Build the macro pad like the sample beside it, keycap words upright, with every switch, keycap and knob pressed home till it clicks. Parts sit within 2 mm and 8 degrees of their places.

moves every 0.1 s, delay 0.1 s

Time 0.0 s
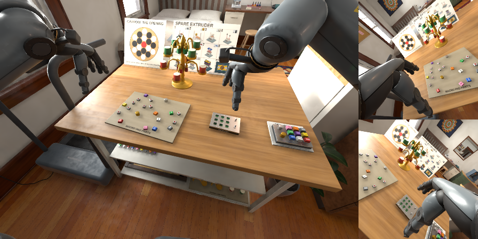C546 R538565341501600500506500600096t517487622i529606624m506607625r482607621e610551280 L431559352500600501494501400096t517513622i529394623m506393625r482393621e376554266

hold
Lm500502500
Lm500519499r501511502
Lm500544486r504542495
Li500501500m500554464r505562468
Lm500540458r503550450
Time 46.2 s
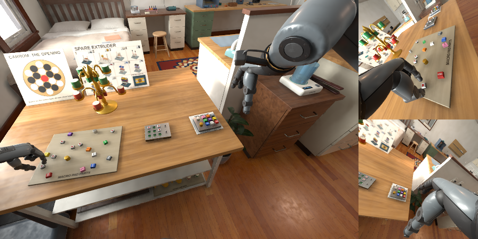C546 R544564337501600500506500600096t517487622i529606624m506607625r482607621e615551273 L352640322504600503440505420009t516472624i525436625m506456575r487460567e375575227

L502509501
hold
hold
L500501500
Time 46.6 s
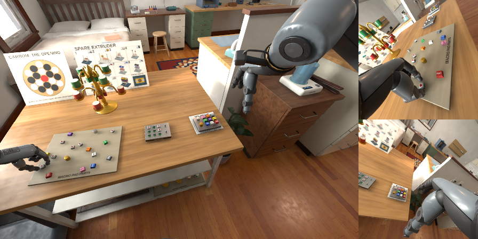C546 R544564337501600500506500600096t517487622i529606623m506607625r482607621e615551273 L352642322504600503440505420010t516472624i525436625m506456575r487460567e375577228

hold
Lt501497500i500503500
L499500500t500495500i499505500
L499498500i499506500
L500498500t500495500i499506500
Lt500496500i499506500
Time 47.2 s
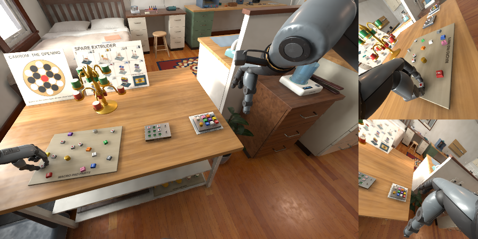C546 R544564337501600500506500600096t517487622i529606624m506607625r482607621e615551273 L352642322504600503440505420003t516467624i525441625m506456575r487460567e375576228

Lt501499500i500502499
Lt501498499i500503498m500500499r500500499
Lm500500498r500500498
hold
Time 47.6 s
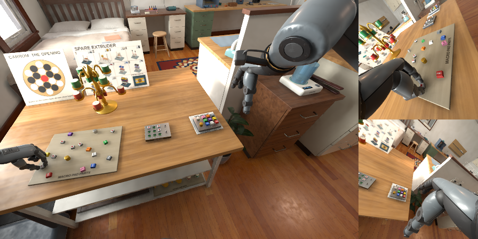C546 R544564337501600500506500600096t517487622i529606623m506607625r482607621e615551273 L352642322504600503440505420001t517467624i524443625m506456574r487460566e375576228

L500497500i500502500m500500498r500500498
L501492500
L507487503500501500500
L515485507500502500500
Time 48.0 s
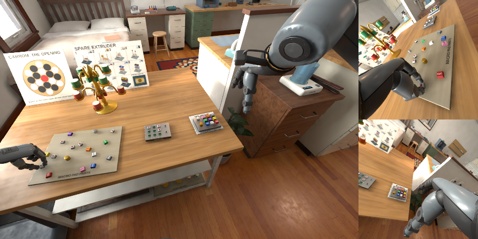C546 R544564337501600500506500600096t517487622i529606624m506607625r482607621e615551273 L353640322504600503440505420001t517467623i524442625m506456572r487460564e375575227

L527485512500503500500
R500500500 L538486517500504500500e497492502
L545488520500505500500e497492506
L548490522500505500500e498495510
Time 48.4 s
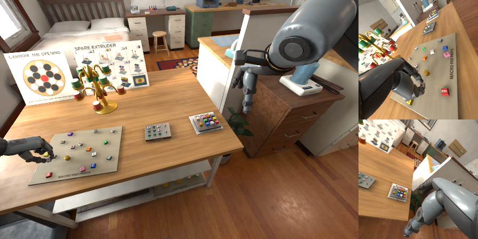C546 R544564337501600500506500600096t517487622i529606623m506607625r482607621e615550274 L366633328504600502436505424001t517467623i524443625m506456572r487460564e374572228

L549492522500505500500e498496513
L550493522500505500500
L550495522500505499500
L549496522501505499500
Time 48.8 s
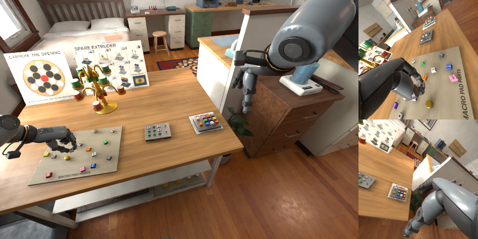C546 R544564337501600500506500600096t517487622i529606624m506607625r482607621e615551274 L388630338504600501430504429001t517467623i524442625m506456572r487460564e373571235

L550496522501506500500
L551497522501506500500
L550498522500505500500
L550498522500505499500
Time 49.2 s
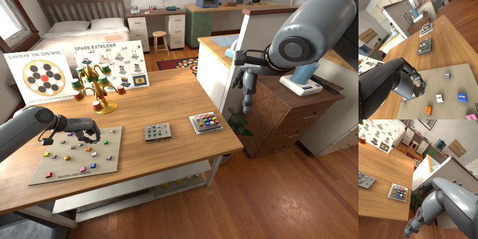C546 R544564337501600500506500600096t517487622i529606623m506607625r482607621e615551274 L410629348504600501424504435001t517467623i524442625m506456572r487460564e375575248

L550499522501505499500
L550500522501505500500
L550500522501505500500
L550501521500506500500
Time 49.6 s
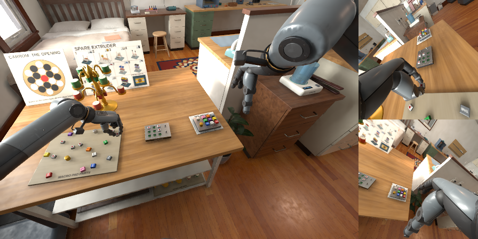C546 R544564337501600500506500600096t517487622i529606623m506607625r482607621e615550273 L432628358504600501419504441001t517467623i524442625m506456572r487460564e382581262

L550503521500506500500
L548505521501505500500
L540508517501504499500
L530510512501503499500
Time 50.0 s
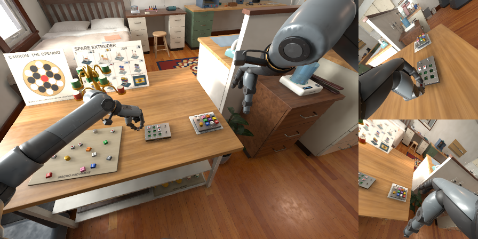C546 R544564337501600500506500600096t517487622i529606623m506607625r482607621e615550273 L453630367504600501415504448001t517467623i524442625m506456572r487460564e393587277

L516511506
L504511502
L499506500500500500500
hold
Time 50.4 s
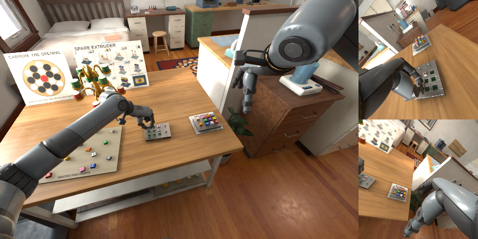C546 R544564337501600500506500600096t517487622i529606624m506607625r482607621e615551273 L459635369505600501414505450001t517467623i524442625m506456572r487460564e396589279

L500500500
hold
hold
Lt499498499
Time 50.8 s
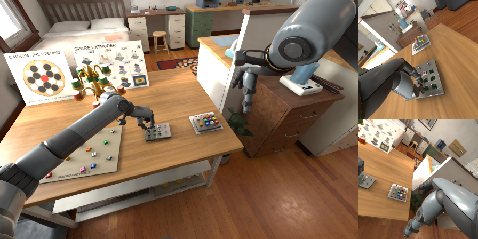C546 R544564337501600500506500600096t517487622i529606623m506607625r482607621e615551273 L459635369505600501414505450001t517467623i524442625m506456572r487460564e396589279

hold
hold
hold
L499506497501499499500
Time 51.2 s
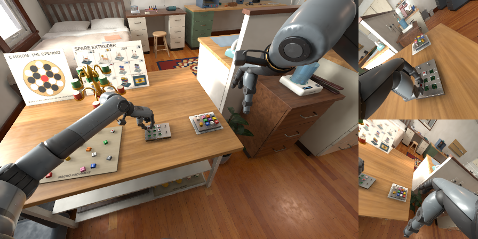C546 R544564337501600500506500600096t517487622i529606624m506607625r482607621e615551273 L459635369505600501414505450001t515467623i524443625m506456572r487460564e396589279

L499511496
L500510498
L501506500
L501504501
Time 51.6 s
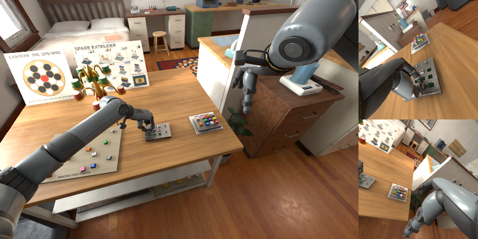C546 R544564337501600500506500600096t517487622i529606623m506607625r482607621e615551274 L459639369506600502414506449001t515467623i524443625m506456572r487460564e396591277

L501503502t502498500
hold
L500501499
hold
